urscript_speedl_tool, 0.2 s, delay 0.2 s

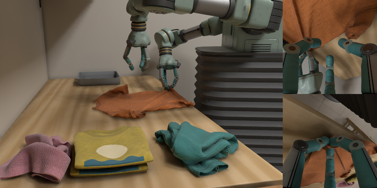R 123 264 1173, 7 93 -36, 25 -37 -89, 1, tips 0 -10 145, 7 2 143, -7 5 144. L -11 155 1089, 0 99 16, -99 2 -14, 39, tips 0 27 147, 24 -14 146, -23 -14 147. Base. Camera 289, 0 24 97, 100 0 0

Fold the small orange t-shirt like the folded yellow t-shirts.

speedl(in_tool([0.000, 0.000, 0.000, 0.00, 0.00, 0.00]), a=5) # right
rq_move(217) # right
set_thumb([0.000, 0.000, 0.000]) # right
set_index([0.000, 0.000, 0.000]) # right
set_middle([0.000, 0.000, 0.000]) # right
speedl(in_tool([-0.096, 0.081, 0.009, -0.05, 0.01, -0.03]), a=5) # left
rq_move(185) # left
set_thumb([0.000, 0.000, 0.000]) # left
set_index([0.000, 0.000, 0.000]) # left
set_middle([0.000, 0.000, 0.000]) # left
set_base([0.000, 0.000, 0.00])
